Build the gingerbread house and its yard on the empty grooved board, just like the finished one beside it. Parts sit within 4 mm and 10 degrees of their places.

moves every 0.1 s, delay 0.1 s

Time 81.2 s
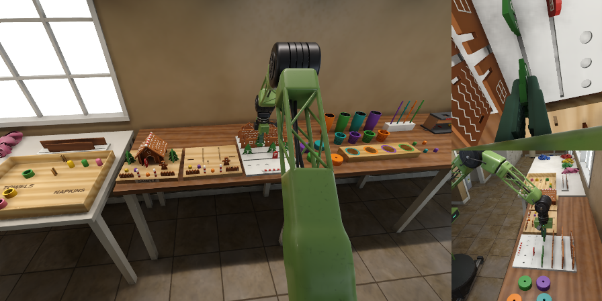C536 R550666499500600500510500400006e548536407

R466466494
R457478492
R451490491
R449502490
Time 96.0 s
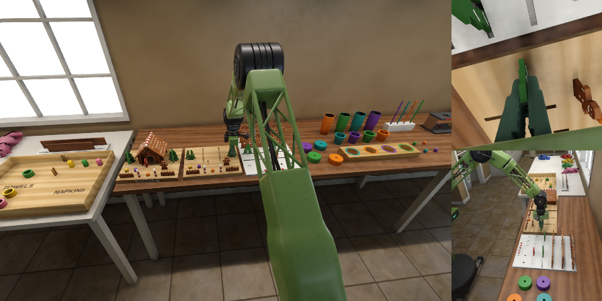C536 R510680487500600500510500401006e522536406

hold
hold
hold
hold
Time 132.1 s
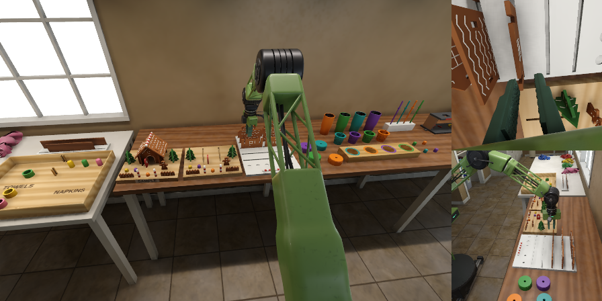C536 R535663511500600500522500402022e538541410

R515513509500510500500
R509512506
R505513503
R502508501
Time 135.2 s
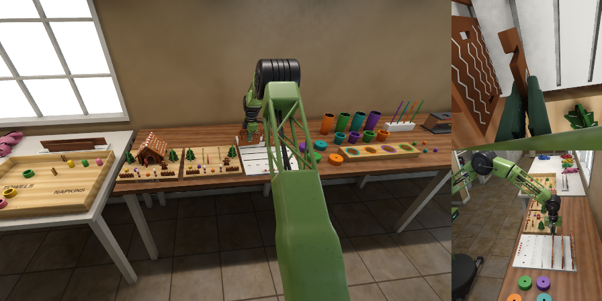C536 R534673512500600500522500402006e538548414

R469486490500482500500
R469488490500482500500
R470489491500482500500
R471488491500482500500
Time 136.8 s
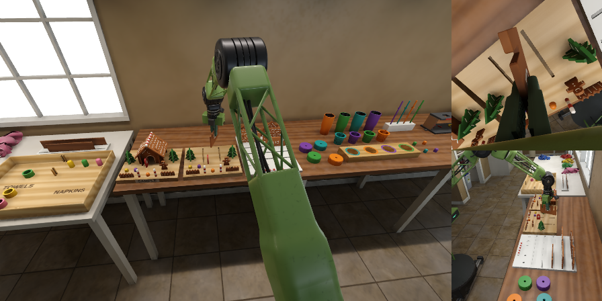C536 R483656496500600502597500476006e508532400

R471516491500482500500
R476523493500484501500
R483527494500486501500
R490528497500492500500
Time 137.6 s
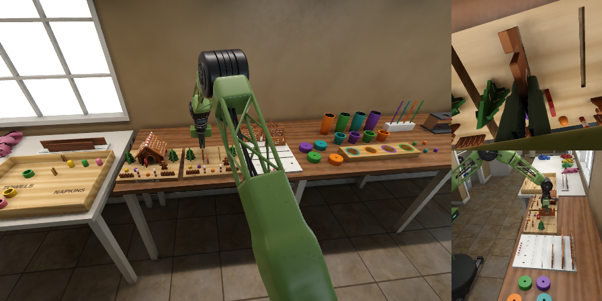C536 R467673491500600502599500510006e497540402

hold
hold
hold
hold
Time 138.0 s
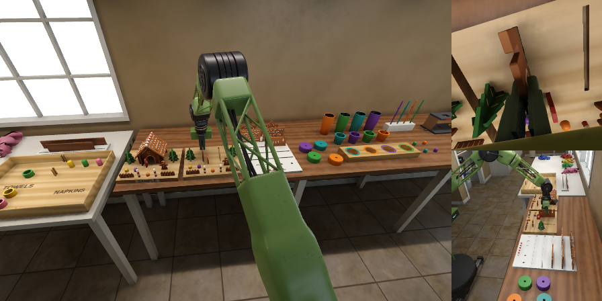C536 R467675491500600502600500510006e497542403

R501501500
R500502500
R500504500
R500505500
R500505500
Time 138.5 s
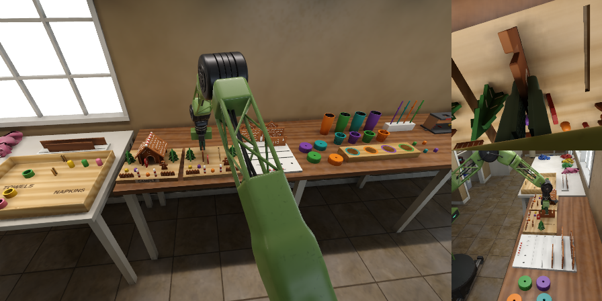C536 R467676491500600502600500510006e497542403

R500505500
R500504501499500500500
R500504501498500499500
hold
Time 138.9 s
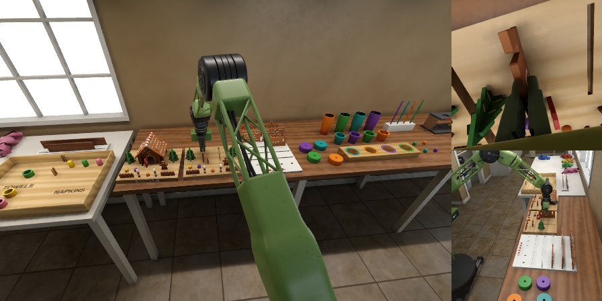C536 R467678491500600501600500510006e497544404

hold
hold
R500500500500500500516
hold
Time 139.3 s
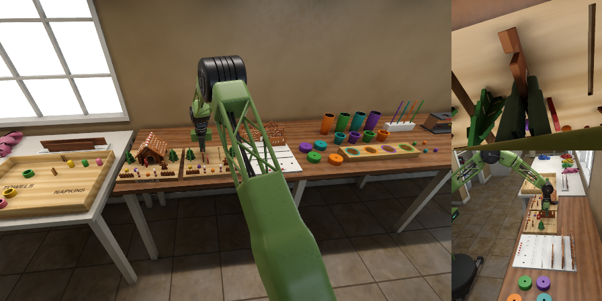C536 R467679491500600500600500510006e496545405

hold
hold
hold
hold
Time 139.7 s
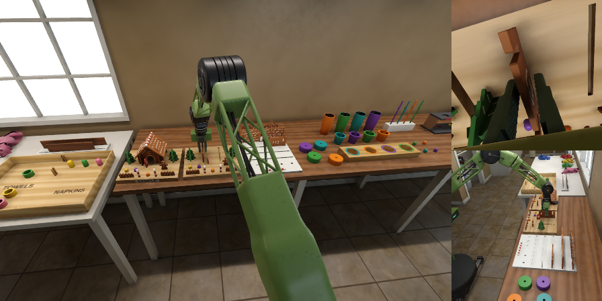C536 R467679491500600500600500510023e496545405

R500492500
R500484500
R501474500
R505470502500501500500
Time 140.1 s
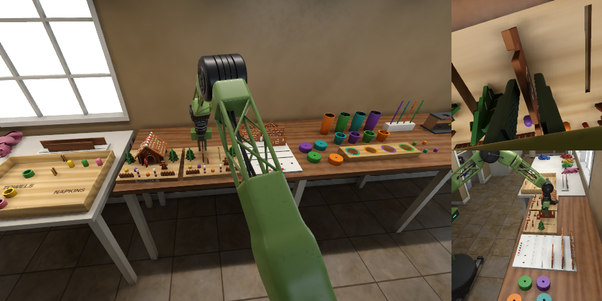C536 R467675491500600500600500510023e497543404

R522473505500507500500
R539482510500513500500
R548491512500517501500
R548496512500518500500
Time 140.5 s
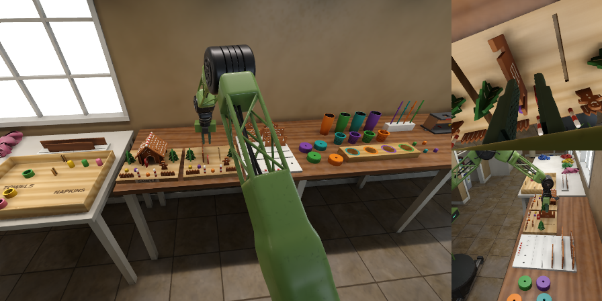C536 R476665493500600500600500500023e503537402

R547500511500518500500
R545502511500519500500
R544501511500519500500
R542502511500518500500
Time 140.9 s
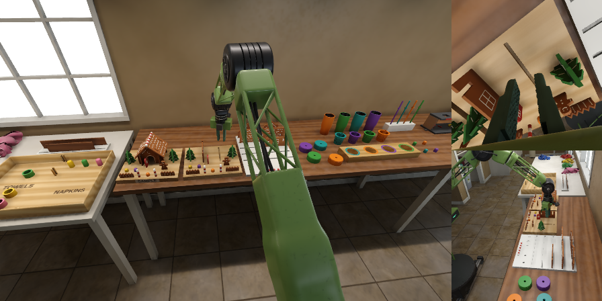C536 R497664498500600500596500473023e516536404

R541502510500518500500
R541502510500519499500
R541502510500519499500
R541502510500518500500
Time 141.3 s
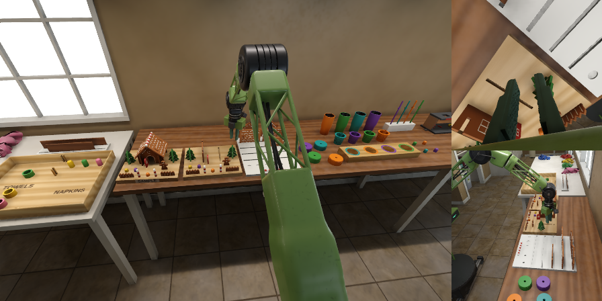C536 R515665503500600500585500447023e527537407

R541502510500518500500
R540502510500519500500
R541502510500519500500
R542502510500518500500
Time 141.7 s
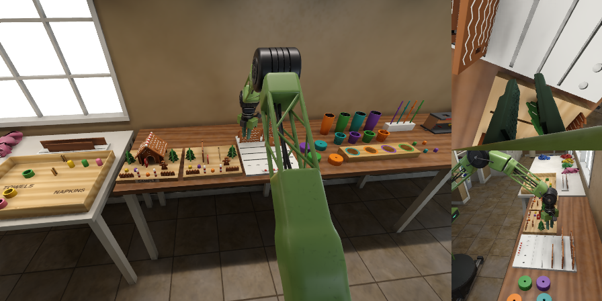C536 R532665507500600500567500426023e537540410

R542502510500518500500
R543502510500518499500
R544502511500518499500
R544503511500518500500
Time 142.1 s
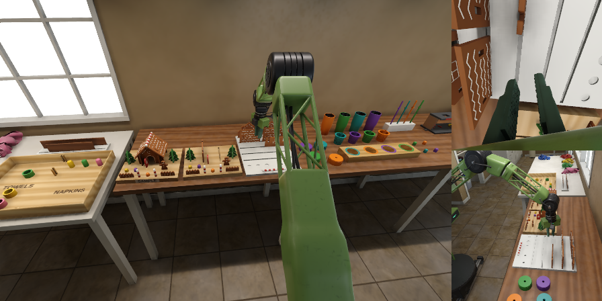C536 R551666511500600500544500410023e548544412

R543504511501517500500
R539504510501514500500
R533503508500511500500
R526505506500509500500
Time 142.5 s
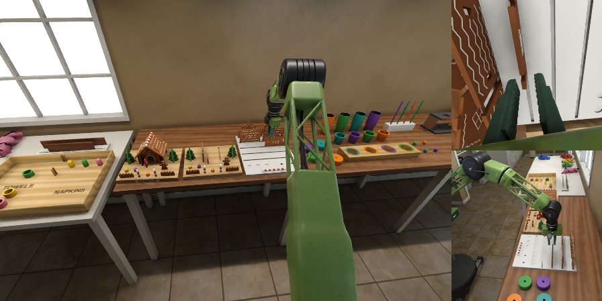C536 R569668516500600500520500402022e559549415

R519506504500506499500
R512505503500504499500
R506503502
hold
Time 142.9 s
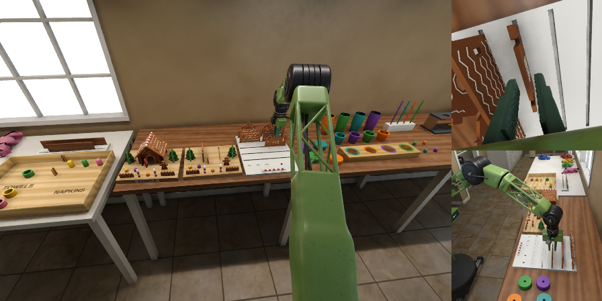C536 R578670517500600500510500401023e564553416

hold
hold
R500507500
R500514501
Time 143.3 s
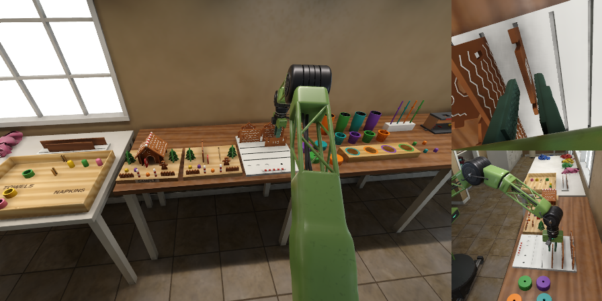C536 R579670518500600500510500400022e565553416

R500521501
R500523500
R500519500
R500513500
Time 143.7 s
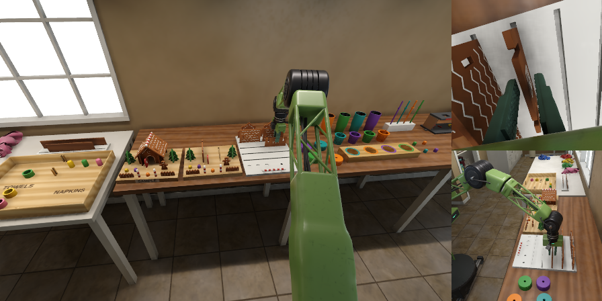C536 R579679518500600500510500400023e565557418

R500506500
R500503500
hold
R500500500500500500477
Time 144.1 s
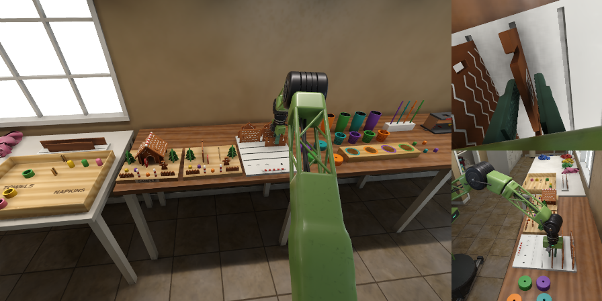C536 R579682518500600500510500400023e565559419

hold
hold
hold
hold
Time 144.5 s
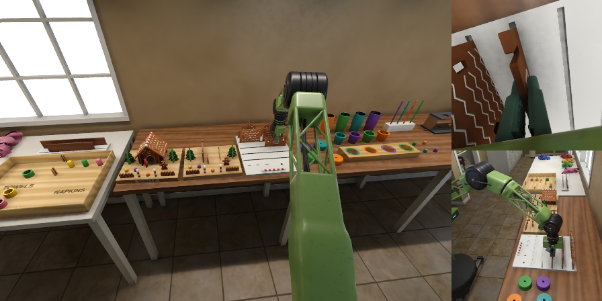C536 R579682518500600500510500400007e565559419

hold
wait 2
R500492500
R498485499500499500500
R489480496500495500500
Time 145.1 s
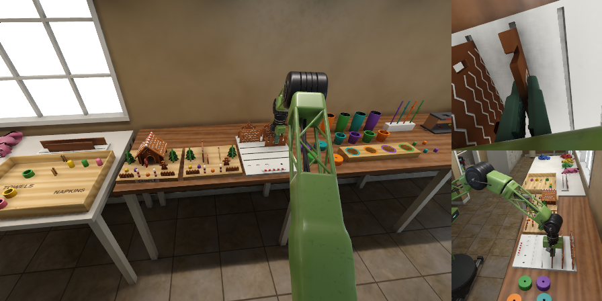C536 R579681518500600500510500400006e565559419

R478480494500491500500
R468479491500487500500
R462481490500484500500
R461483489500482500500
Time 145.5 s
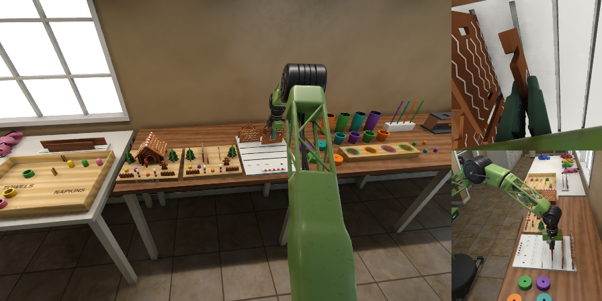C536 R570672515500600500522500403006e560551416

R461484489500481500500
R463484489500481500500
R463486490500481500500
R465487490500482500500
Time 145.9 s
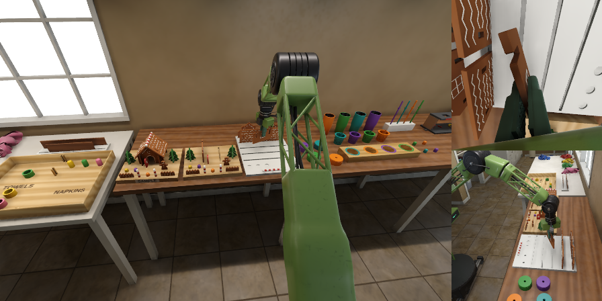C536 R553665511501600501548500412006e549542411

R465486490500482500500
R466486490500481500500
R465486491500481500500
R466488490500482500500
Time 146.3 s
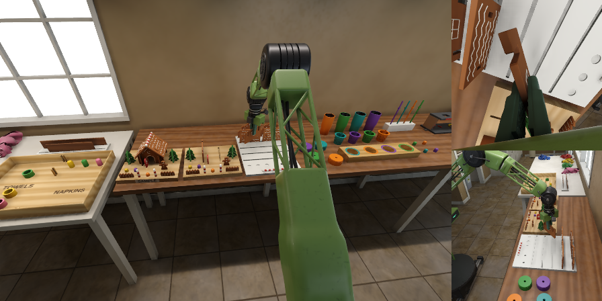C536 R538659507501600501571500429006e540536407

R466488490500482500500
R466486490500481500500
R465487490500481500500
R464490490500482500500
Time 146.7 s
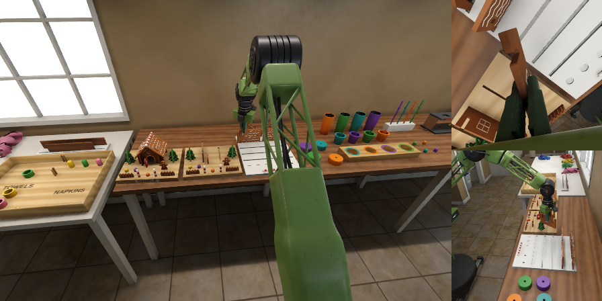C536 R523654503501600502588500452006e532531403

R463491490500482500500
R461496489500481500500
R461504489500481500500
R463516490500482500500
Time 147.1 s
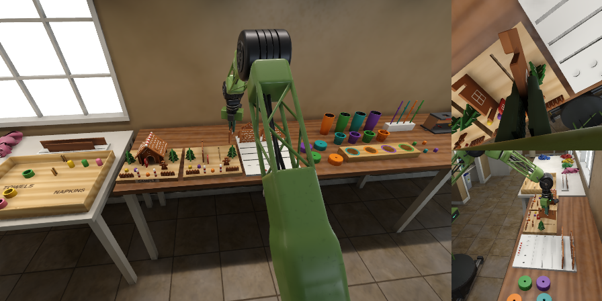C536 R507650498500600502598500478006e522527399

R468526491500482500500
R477534493500484501500
R486536496501488501500
R492533498501494500500
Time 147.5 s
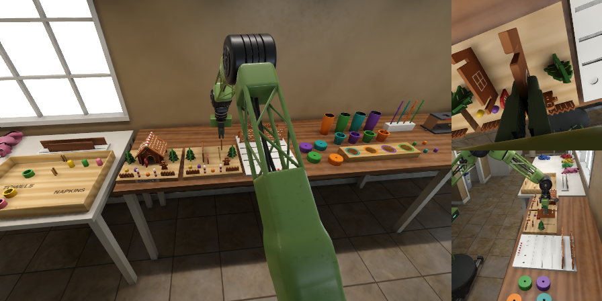C536 R494660494500600502600500504006e514531400

R495529499500498500500
R498521499
R500516499
R500508500
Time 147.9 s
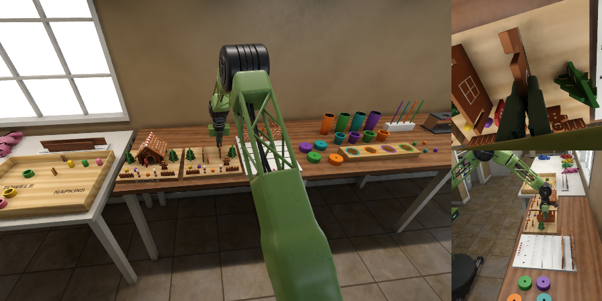C536 R491673494499600502599500510006e512537404

hold
hold
hold
hold
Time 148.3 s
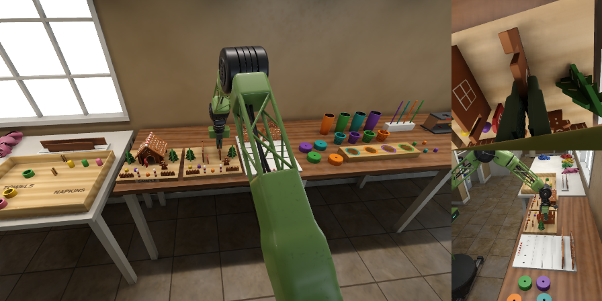C536 R491675494499600502600500510006e512538405

R500501500
R500502500
R500504500
R500505500
R500506500
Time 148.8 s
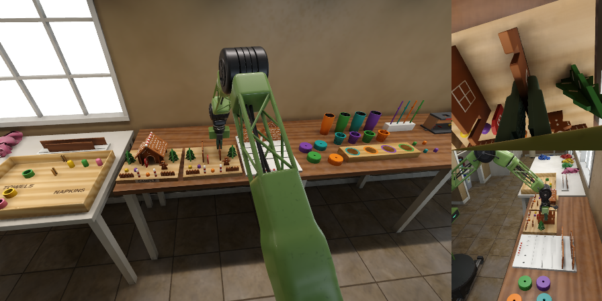C536 R491676494499600503600500510006e512539405

R500505500
R500505500498500499500
hold
hold
